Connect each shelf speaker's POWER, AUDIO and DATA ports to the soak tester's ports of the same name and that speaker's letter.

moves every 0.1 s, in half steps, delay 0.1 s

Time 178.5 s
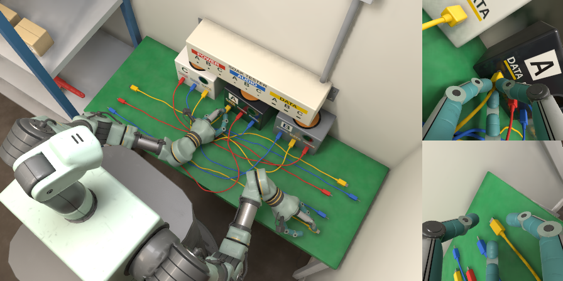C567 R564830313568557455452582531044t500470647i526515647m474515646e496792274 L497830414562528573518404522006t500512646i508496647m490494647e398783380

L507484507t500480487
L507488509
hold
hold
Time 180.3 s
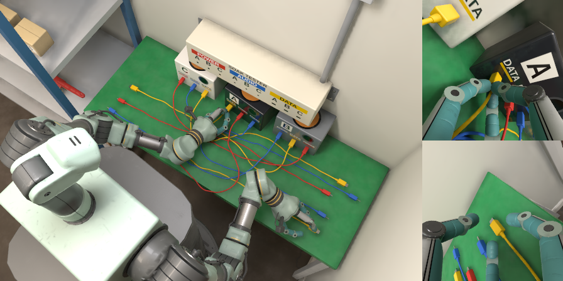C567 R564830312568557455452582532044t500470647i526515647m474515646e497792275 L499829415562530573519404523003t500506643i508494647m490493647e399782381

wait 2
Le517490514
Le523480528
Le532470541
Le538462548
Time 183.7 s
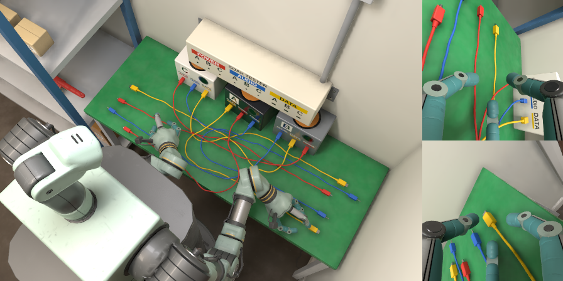C567 R560832316569556454453583531044t500470647i526515647m474515646e494792277 L439823402468549581476413543044t500530647i526485647m474485647e388794349

L423510489492452499500e509508451
L423512489492452499500e512506457
L425514489490452499500e516504459
L429514489490452499500e522502460
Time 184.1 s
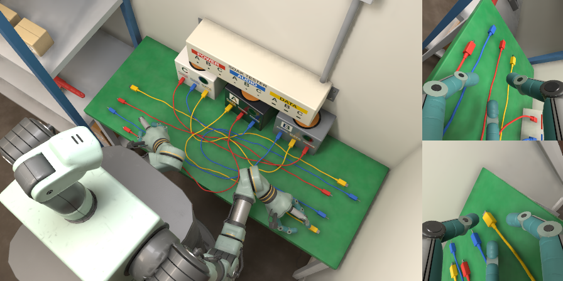C567 R560832316569556454453583531044t500470647i526515647m474515646e494792277 L426826400448553567464416539044t500530647i526485647m474485647e389795341

L435516490490456499500
L445516491492460499500
L457514492494470499500
L469510493496478500500
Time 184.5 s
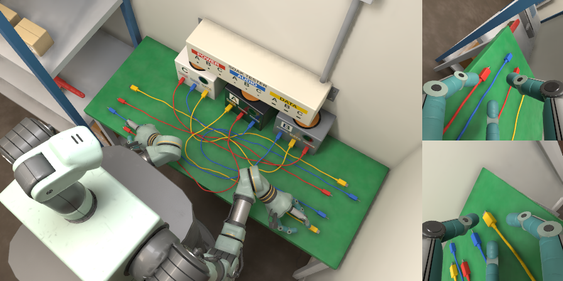C567 R560832316569556454453583531044t500470647i526515647m474515646e494792277 L417828399435557551455418534044t500530647i526485647m474485647e392795336

L480504496498488500500
hold
L496498498500498500500
hold
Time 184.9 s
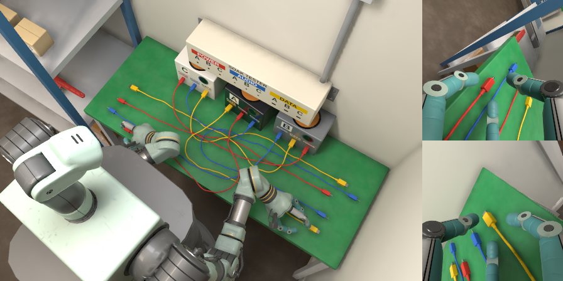C567 R560832316569556454453583531044t500470647i526515647m474515646e494792277 L413829398432557545453418532044t500530647i526485647m474485647e393795335

hold
R500498498t500501500i499500500
R510506497500502500500t500505500i495498500m504498500
R522514498t500505500
R528522499t500505500i496497500m504498500
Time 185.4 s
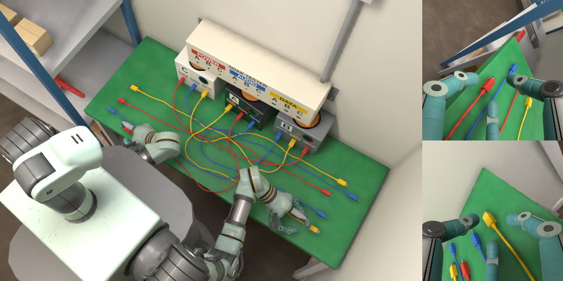C567 R560833315569556454454583531039t500473647i524514647m475514646e495792278 L413829398432557545452418532044t500530647i526485647m474485647e394795334

R526524498t500505500i496497500m504498500
R518522498t500505500i496497500m504498500
R512520497t500505500i495497500m504498500 L498498500
R507518495t500505500i495499500m503499501
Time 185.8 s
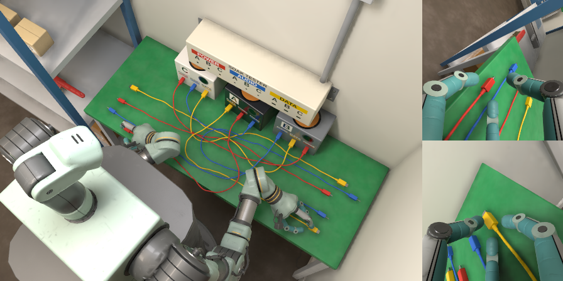C567 R565836316569556454454583531026t500479647i519509646m481509646e498791279 L413829398432557545452418532044t500530647i526485647m474485647e394795334

R505516494t500505500i495501500m503501501
R505514492t500505500i494502501m503502502
R505514492t500505500i495502501m504503502
Rt500505500i494503501m504503502
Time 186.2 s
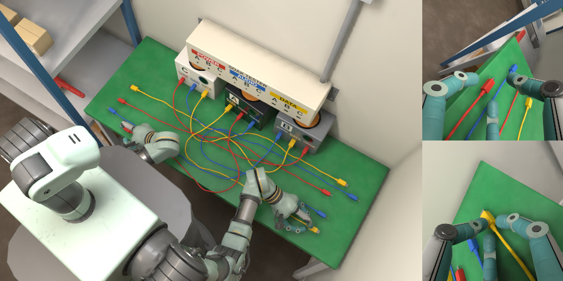C567 R565838316569556454454583531015t500486647i515503646m484503645e499791279 L413830398432557545452418532044t500530647i526485647m474485647e394795335

Rt500505500i494503501m505503501
Rt500500499i494503501m506503501
Rt500500499i493502500m506503500
Ri493502500m506502500
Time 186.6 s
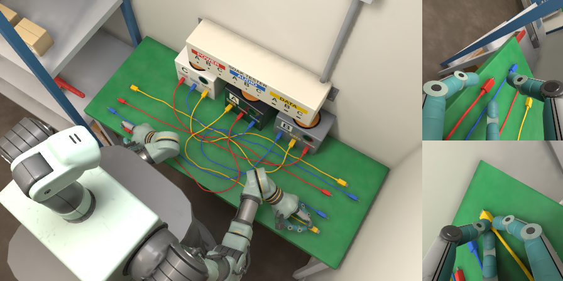C567 R565838316569555454454583531007t500488647i511500646m488501646e499791279 L413830398432557545452418532044t500530647i526485647m474485647e394795335

Ri498505500m506503501
R501504494i496504499m503504500
R503500494t500506497i491501496m507502497
R501494494i489500496m507501496
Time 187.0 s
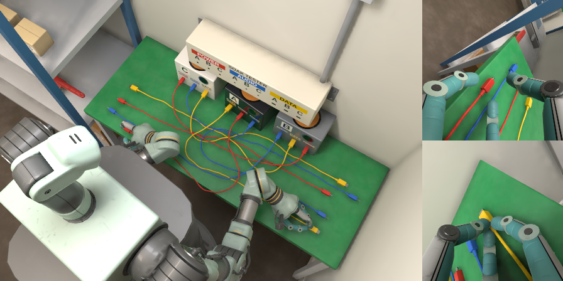C567 R565838316569555454454583531006t500487647i511500646m490500647e499791279 L413830398432557545452418532044t500530647i526485647m474485647e394795335

R501488494i490500496
R500476496m508500497
R500464496
R498456498
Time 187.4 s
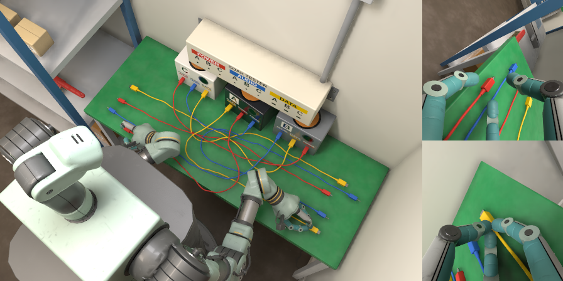C567 R566836315569556454454583531003t500491645i508502646m490502646e498791278 L413829398432557545453418532044t500530647i526485647m474485647e394795335

R496458498
R496470500
R498482500
hold
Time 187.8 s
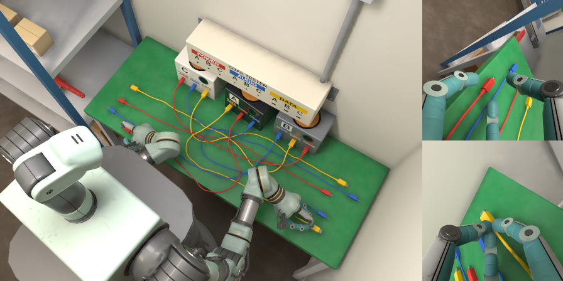C567 R565830315569556454454583531003t500491645i508502646m490502646e497791278 L413829398432557545452418532044t500530647i526485647m474485647e394795335

hold
Ri492498497m507499497
hold
hold
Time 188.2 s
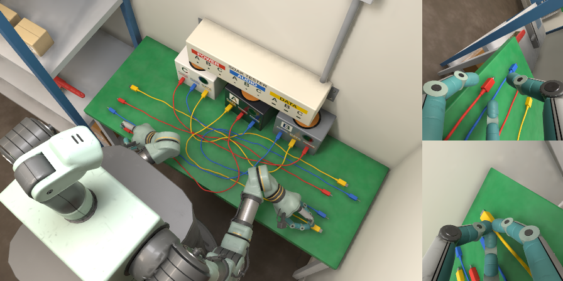C567 R566830315569556454454583531002t500491645i508502647m490502646e497791278 L413829398432557545452418532044t500530647i526485647m474485647e394795335

hold
hold
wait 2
R493484505500494500500
R489466515500486498500
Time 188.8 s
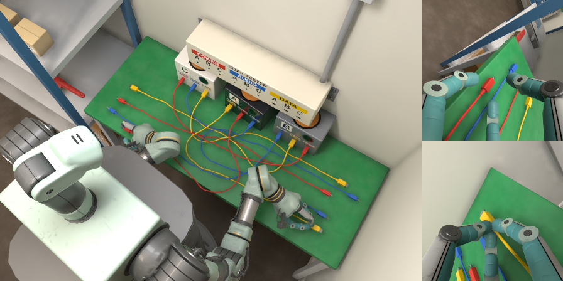C567 R566830315569556454454583531002t500491645i508502647m490502646e497791278 L413829398432557545452418532044t500530647i526485647m474485647e393795335

R481444528500476498500
R476428540500468498500
R469418551500460500500
R464414559500454500500e516500481
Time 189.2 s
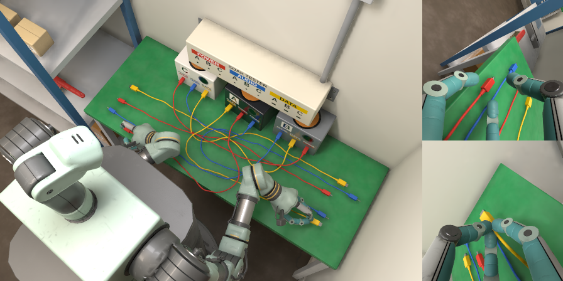C567 R563823319574555462451583526002t500491645i508502647m490502646e497792275 L413829398432557545452418532044t500530647i526485647m474485647e393795335

R460416564500452500500
R460420566500450500500
R459426568500450500500i492498495m508498496
R459432570500450498500
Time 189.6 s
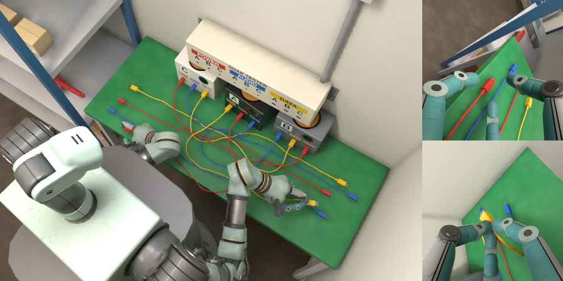C567 R558809330581556483445583512002t500491645i508502647m490502646e499792273 L413829398432557545453418532044t500530647i526485647m474485647e394795334

R459440572500450498500i492498496
R459444574502450498500
R459450574500450500500
R457454576500450500500
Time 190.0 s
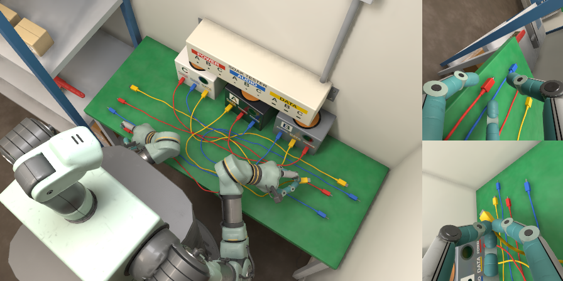C567 R550798345583555510445583494002t500491645i508502646m491502646e505789274 L413829398432557545452418532044t500530647i526485647m474485647e394795334

R457458576500450500500
R456460578502450500500e552474521
R457464576502450500500e556470521
R457464576502450500500e558468524
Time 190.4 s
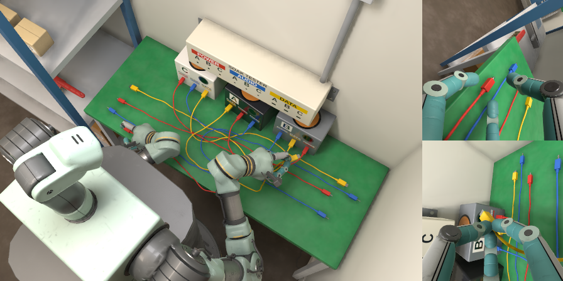C567 R543791359576555534449583479002t500491645i508502646m491502646e513786277 L413829398432557545452418532044t500530647i526485647m474485647e394795334

R455468574500450500500e556466523
R455468572500450500500
R453472568500450500500
R454478564502452500500
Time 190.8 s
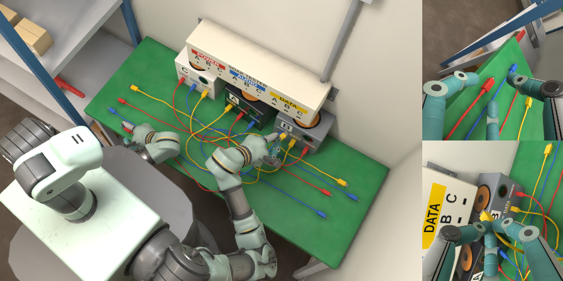C567 R535786372564555554457583465002t500491645i508502646m491502646e522780281 L413829398432557545452418532044t500530647i526485647m474485647e394795335

R458490556502454500500
R467500551502460500500
R486504545500470500500
R500504542
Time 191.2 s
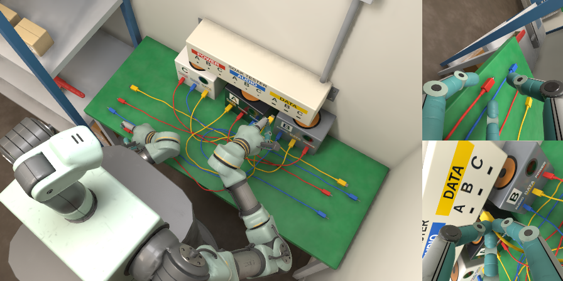C567 R529785383548555568468584456002t500491645i508502646m491502646e530774283 L413829398432557545452418532044t500530647i526485647m474485647e393795334

R507502529500492500500
hold
hold
hold
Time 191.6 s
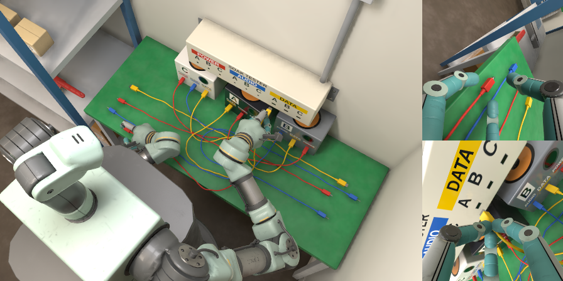C567 R529786388544555571470584454002t500491645i508502646m491502646e532772285 L413829398432557545452418532044t500530647i526485647m474485647e393795334

hold
hold
R505496509498500502500
R510496519495500506500
R512494523
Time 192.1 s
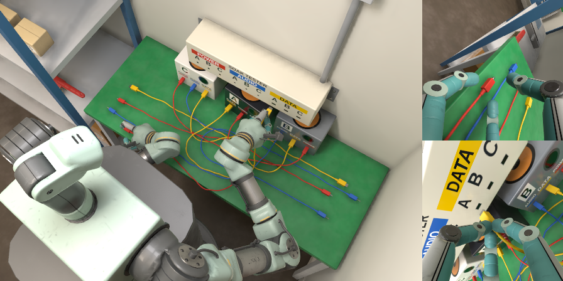C567 R530786388544555571470583454002t500491645i508502646m491502646e532772285 L413829398432557545452418532044t500530647i526485647m474485647e393795334

R510496519
R507496513
R505496509
hold
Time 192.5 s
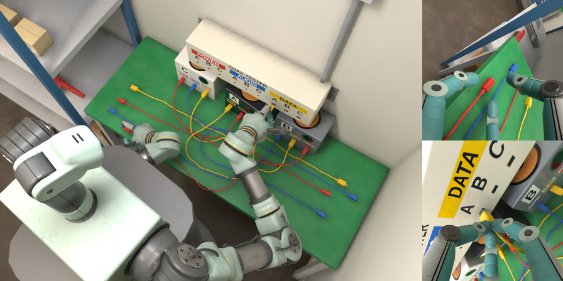C567 R532785391543558570468582452002t500491645i508503647m491503646e533770288 L413829398432557545452418532044t500530647i526485647m474485647e393795334

hold
hold
hold
R502496504
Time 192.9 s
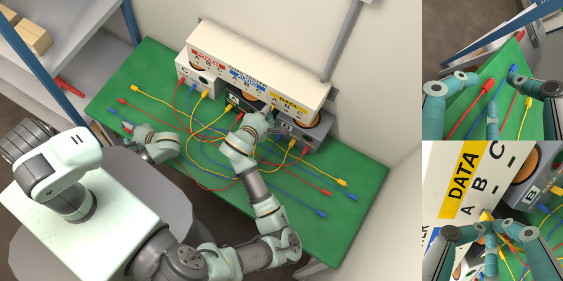C567 R532785392543558570468582452002t500491645i508503647m491503646e533770288 L413829398432557545452418532044t500530647i526485647m474485647e394795335

R505496509498500500500
R507494513
R507494513496500498500
R507492513498502498500m508497496
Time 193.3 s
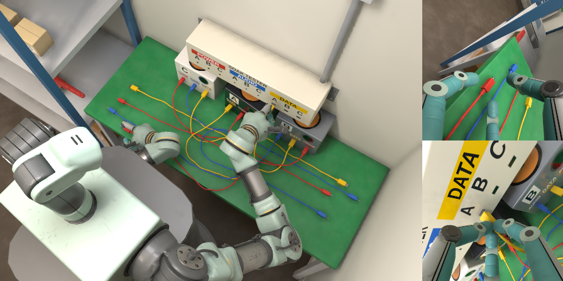C567 R532785392542559569468581451003t500492644i508505647m490505647e533770290 L413829398432557545452418532044t500530647i526485647m474485647e394795335

R509492513t500501500
R498498500500500500500
hold
hold
